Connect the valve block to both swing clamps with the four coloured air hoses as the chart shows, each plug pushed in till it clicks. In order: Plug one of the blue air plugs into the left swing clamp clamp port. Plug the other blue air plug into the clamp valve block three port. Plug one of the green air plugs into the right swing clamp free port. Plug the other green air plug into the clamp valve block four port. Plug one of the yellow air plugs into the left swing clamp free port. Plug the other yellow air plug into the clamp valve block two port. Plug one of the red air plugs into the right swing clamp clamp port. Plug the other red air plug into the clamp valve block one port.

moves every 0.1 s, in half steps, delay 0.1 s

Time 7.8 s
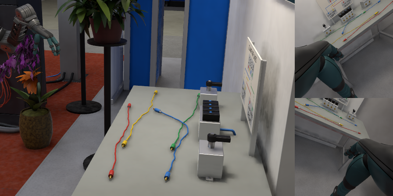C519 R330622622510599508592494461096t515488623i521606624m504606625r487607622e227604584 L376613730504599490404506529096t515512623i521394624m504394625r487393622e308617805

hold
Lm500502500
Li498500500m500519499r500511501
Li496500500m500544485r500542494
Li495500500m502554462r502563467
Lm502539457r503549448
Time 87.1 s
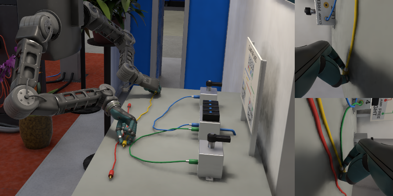C519 R482666591493564424599495487002t513534624i516559625m506544567r490541558e392622573 L515665743531563571407505537003t514466624i516441625m507456567r490460559e470610805

R500492500500498500500t504517494i503484494m500500497r500501498 L498492499500502500500m500500497
R499476507499492502500t504515495i502486495 L498476493502508501500
R503460518497482503500m500501498r500502499 L499460486503514503500m500499497r500499499
R515454526497472503500e507474480 L503454474503522503500
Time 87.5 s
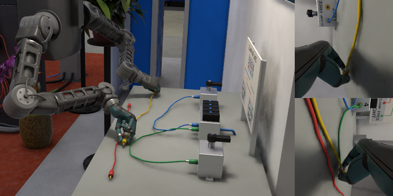C519 R482661593497563423600496493003t514534624i516559625m507544564r490543556e392620571 L515660741535563570409504542003t514467624i516441625m507455564r490458557e471608806

R527458530496466505500m500501499e512474479 L511460465505528504500
R536470532496462505500 L518472463506532502500
R540482533496462505500 L521482465506534502500
R541490532495462506500t503517494i503484494 L521490465505534504500
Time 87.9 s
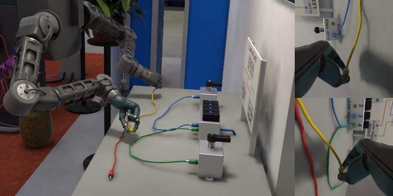C519 R490654599515561423598500519003t514534624i516559625m507545563r490544555e395615568 L519654734548561563421500561003t514467624i516441625m507455563r490458556e472604807

R543492533495462506500 L524492465505534504500t503485495i503514495r500499499
R547490531496462505500t503520493i503481493 L527492465505534504500t503486496i502512496
R547490531498462506500t503523491i503478491 L527492465505532504500
R546492533498462506500t504526490i504475489 L528492463505532504500t503485495i502514495
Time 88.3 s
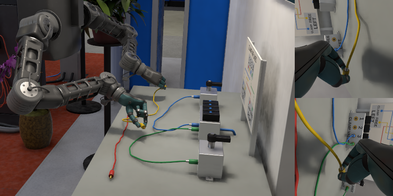C519 R499653606531560426591504542003t514534624i516559625m507545563r490544555e397614567 L524652727559560554435495576003t515466624i516441625m507455562r490457555e473602808

R546492533496460505500t505529487i503473486 L528494463505534504500t503482493i503517493
R547494531496460505500t508531486i500471484 L528496463505534504500t502485495i502514495e512478502
R547496531498462506500t511531486 L528498463505534504500t503482493i502517493e513478500
R548498532498462506500i505471485 L529500462505534504500t503479492i503520492e513482497
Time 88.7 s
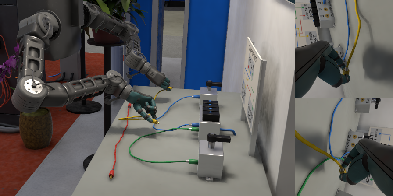C519 R510651614550560437573510568002t510535624i517558625m507545563r490544555e404611566 L531651717570560539458490590003t515466624i516441625m507455562r490457555e476597808

R553500534498462506500 L529502462505534504500t504476490i504523490
R553504534496462505500 L530504460505534504500t504473489i503526488
R553504534496462505500 L532504462505532504500t505471487i504529486
R550506534498460506500 L532504462505532504500i506528486
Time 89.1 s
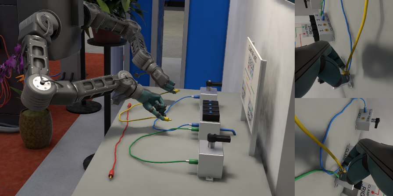C519 R522652622563560452551515585002t511534624i517558625m507545563r490544555e412609566 L537652709576561524481485597002t514466624i516441625m507455562r490457555e479595806

R551506532498460506500t511532485 L530504460505534504500
R551506529496462505500 L531504463505534504500
R551506529496462505500 L531506466505534504500
R553512524496462507500 L537512468503534503500
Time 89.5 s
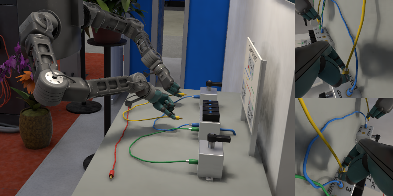C519 R531653628572561467528518594002t514534624i517558625m507545563r490544555e420605567 L543653701578562509503481598002t514465624i516441625m507455562r490457555e483592803

R554518516496462507500 L541518472503532503500
R545518506497470503500 L538518482503524503500
R528516497499480502500 L529514493503518503500
R510512498500488503500t504529487i505474487 L513510500t505474488i505525488
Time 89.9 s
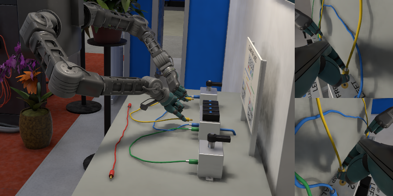C519 R542657631576563484503521598003t517534625i516558625m507545563r490544555e433598570 L552657696577564494525479595002t514465624i516441625m507455562r490457555e489586797

R503504500t502521492i503482492 Lt504481493i503518493
Rt501516495i502487496 Lt504488496i502512496
Rt501515495i502487495
Ri501486495 Lt503487496
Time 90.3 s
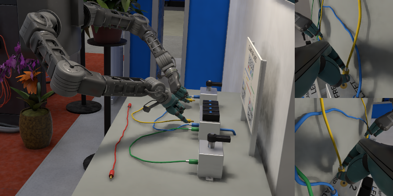C519 R543658631576564486501521598003t517534624i516559626m507545563r490544555e434598570 L552658696577564494526479594003t515466624i516441625m507455562r490457555e490586797

Rt500515495
hold
hold
R499500502
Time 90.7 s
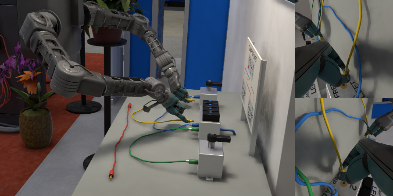C519 R542658631575564486501521598003t516534624i516559625m507545563r490544555e434598570 L552658696577564494526479594003t516467624i516441625m507455562r490457555e490586797

hold
hold
hold
Lt501486496
R506500499t500515495i503485494 L504500498
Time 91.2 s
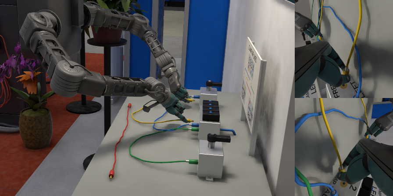C519 R542658632575564486501521598003t516534624i516559625m507545563r490544555e434598570 L552658696577564494526479594003t515467624i516441625m507455562r490457555e490586797

R514498499 L514498496
R520498498 L519496495
R518498497 L519496495
R514498499 L515498497
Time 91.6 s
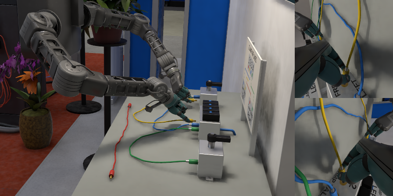C519 R546658631575564486501521598003t515534624i517559625m507545563r490544555e436598572 L555657695577564494526479594003t515466624i516441625m507455562r490457555e491585795

R511498499 L511500499
R511500499 L508500499
R510500498 L508500499
R507498498 L510500498
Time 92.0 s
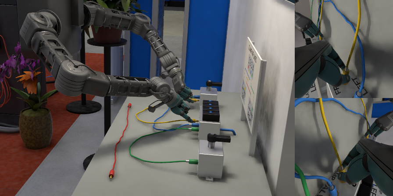C519 R548658631575564486501521598003t515534624i517559625m507545563r490544555e437598573 L557657695577564494526479594003t515466624i516441625m507455562r490457555e492584794

R507498498 L507498498500498503500
R506500499 L504498498e508490491
R506500499500498500500t500516495i502483494 L504498498500498503500
Rt500515495i502485494 L504498498t500486495
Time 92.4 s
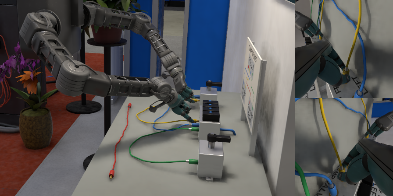C519 R549658631575564486500521598003t515534624i516559625m507545563r490544555e438598573 L558657695576565495525479595003t515466624i516441625m507455562r490457555e493582793

Rt500518494i502482493 Lt500483494i503516494
Rt501521492i503479491 Lt501480492i504519492
Rt502524490i505476489 Lt501477491i504522490
Rt502527489i505474488 Lt502475489i503525488
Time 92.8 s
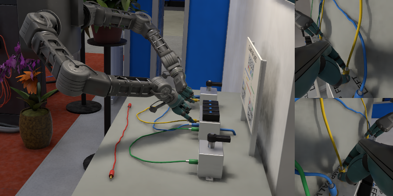C519 R549658631575564486500521598003t515534624i516559625m507545563r490544555e438598573 L558657695575565495525479595003t515466624i518441625m507455562r490457555e493582793

Rt502530487i506471486 Lt502472487i503527486
Rt502531486i506469484 Lt503471487i505529486
hold
R507498501500504500500 L507498498
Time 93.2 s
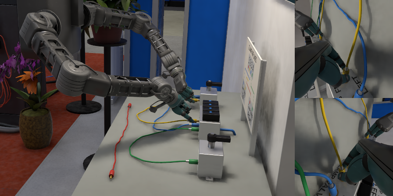C519 R549658631575564486500521598003t515534624i516558625m507545563r490544555e438598573 L558657695575566495525479595002t515466624i517441625m507455562r490457555e493582793

R516496500500510497500e512494505 L516496500500500497500
R523494498500510497500 L523494501
R525492495 L528492500
R526490493 L528490500
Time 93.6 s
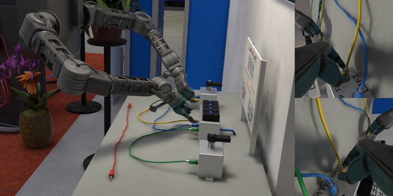C519 R550658630575564482505521598002t514535624i517558625m507545563r490544555e439597574 L560657695576565495524479595002t515465624i517441625m507455562r490457555e494582792

R530486492 L534488500
R535484490 L538486501
R540482489 L546484502
R541482488t504531486i505470485 L543482502
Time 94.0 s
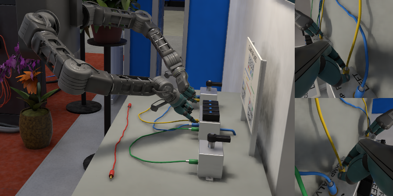C519 R551657630574565483505521598002t515535624i517559625m507545563r490544555e441597575 L561657695575566495525479595002t516465623i517441625m507455562r490457555e495580790

hold
R526486491 L530488502
R515494494 L516494500
R504500498 L506500499
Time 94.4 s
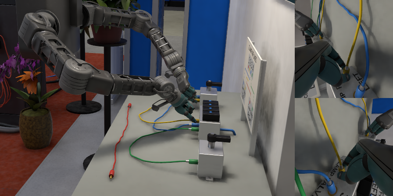C519 R552657630574565482505521598002t516535624i516559625m507545563r490544555e441597575 L561657695575566495525479594002t516464623i517440625m507455562r490457555e495580790

R499504502 L497502497t503472487i504530485
R496506502 L494504498
hold
hold
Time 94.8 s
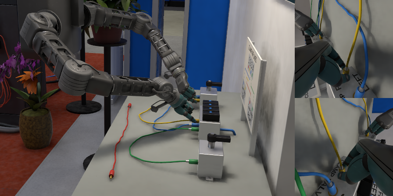C519 R551658631575563482506521598002t515535624i516559625m507545563r490544555e440598574 L561657694576564495524479595002t515465623i517441625m507455562r490457555e494583792

Rt503525490i504477490
Rt503516494i503484494m500501499
Rt501508497i500492497 Lt502485495i502515494
Rt499500500i499499500m500499500 Lt499500500i500501500
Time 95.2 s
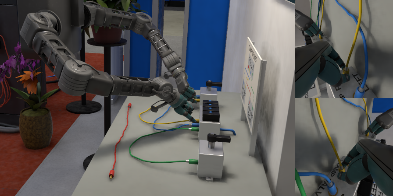C519 R551658631575563482506521598004t515534624i516559625m507546562r490544555e440598574 L561657694576564495524479595002t515465623i517441625m507455562r490457555e494583792

Rt500499500i499502500m500499501 Lt500502500i500498500
Rt501497500i500504500 Lt500503500i499496500
Rt501497500 Li500497500
Li500498500
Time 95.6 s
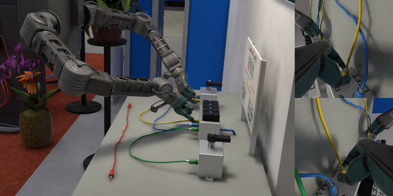C519 R551658631575564482505521598009t515530624i516563625m507545563r490544555e440598574 L560657694576565495524479595008t514469624i516437626m507455562r490457555e494583792

Rt500498500i499501500m500500502r500499502
Rt500499500m500497504r500497506
R493488502501504498500m500499507r500497506 L493490499498496499500
R481470507501508498500m500500504r500498506 L478472498495490496500
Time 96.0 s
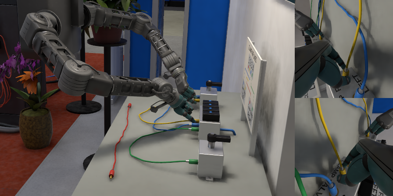C519 R551657631575563481506521598010t515529624i515564625m507542567r490541561e439598574 L560657694576564496523479595009t515470624i517437625m507455562r490457555e493583792

R463460498501516496500m500500503r500499505 L460462495495484493500t500501500m500501503r500501503
R446460474501526496500m500500502 L445464494494476492500i499499500m500502507r500503506
R435470446502530494500r500500502 L438472493492470488500m500502507r500503507
R434482427504532493500m500500502 L438482493490466487500m499500506r500501506
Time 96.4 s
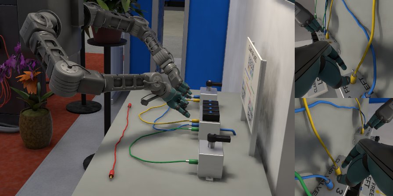C519 R540649625573561470523520595010t515529624i515564625m507543570r490540566e428598567 L550649693580560505507483598009t514470624i516436626m507457569r490460561e488591797

R434490419504532493500m499500502 L440488491492464485500i499500500m499500505r500500504e486548491
R437492419502532494500m499500502 L438492490493464486500m500500502r500500503
R438492418502532494500m500500502 L438492490493464486500m500500502
R438494418502532494500 L435492490492466488500
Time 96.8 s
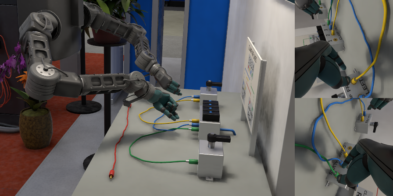C519 R527647608567559455545516588010t515529624i515564625m506543572r490540566e411597560 L537647692582553523480490597009t514470624i515435626m506457573r490460565e486602794

R437494416502530494500m500501502 L435492490492466488500
R438494418502530494500 L435494490493464486500
R438494418502532494500 L435496490492464488500
R438496418502532494500 L435498490492464491500m500500501e493550434
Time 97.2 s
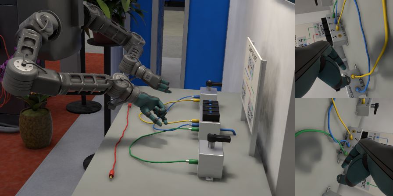C519 R513646589558557442564512576010t515529624i515564625m506543574r490540566e395591556 L523645691578548540455499589009t514470624i515435626m506457573r490460566e484613784

R438500418502530494500 L434500492494462495500e491546430
R440504416502530494500 L435502490494462498500e486546426
R438504415502532494500 L434504489493462502500
R437506416504532493500 L432506491493464505500e454564430
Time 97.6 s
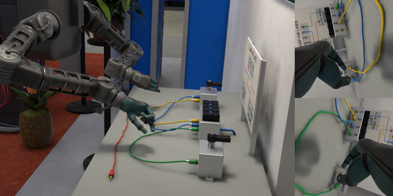C519 R502646574548556432578508562010t515529624i515564625m506543574r490540566e386583554 L511645690568549554436505576009t514470624i515435626m506457574r490460566e482620773

R440506419502530494500 L435504490493464505500e402594439
R443506424504528495500 L438506493493466505500e360606443
R443506424504528495500 L440508494495466503500e348590441
R443506421502530494500 L443508497495466503500e352564437
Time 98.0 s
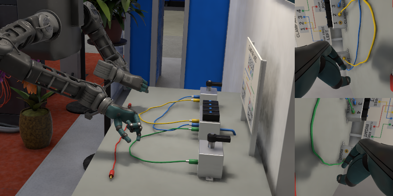C519 R487647554533556424591502542010t515529624i515564625m506543574r490540566e378569554 L495646689548556568416506554009t514470624i515435626m506457574r490460566e456642757

R442508420502532494500 L446510496495464503500e363542436
R445518423502532494500 L449520496493464505500e381524443
R454528436502532494500 L459530497492468504500e406510453
R475538464501528496500 L480534499492476504500e443502471
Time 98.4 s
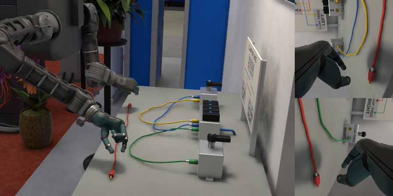C519 R475651538518556419598498520010t515529624i515564625m506543574r490540566e376564554 L484650688527562574405505531009t514470624i515435626m506457574r490460566e431648744

R493538489501520496500 L497532500495484503500
R503524503 L504518501
R502506501500502500500 L501506498500498500500
hold
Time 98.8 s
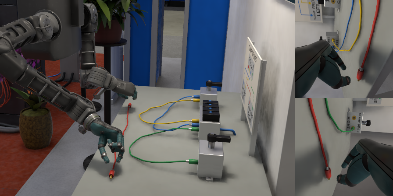C519 R474656537511557418599496511010t515529624i515564625m506543574r490540566e378569554 L483654688521563574403504523009t514470624i515435626m506457574r490460566e428648742

hold
L502500501
hold
hold
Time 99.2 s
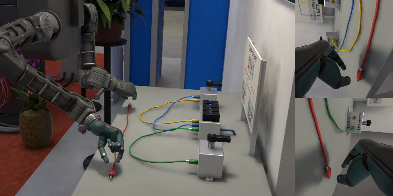C519 R474656537511557418599496511010t515529624i515564625m506543574r490540566e378569554 L483654688521563574403505524009t514470624i515435626m506457574r490460566e428648742

R503500500 L502500501
hold
hold
hold
R498506496 L497506500
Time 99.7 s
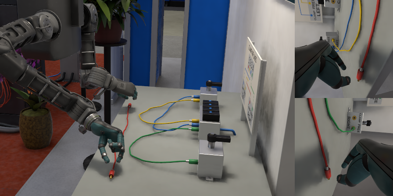C519 R475656537511557418599496511010t515529624i515564625m506543574r490540566e378570554 L483654688521563574403505524009t514470624i515435626m506457574r490460566e428648743

R498514493 L497514503497500500500
R498524493 L498524506
R498528493503498500500 L496528507497502500500e477502512
R498530493 L496530505
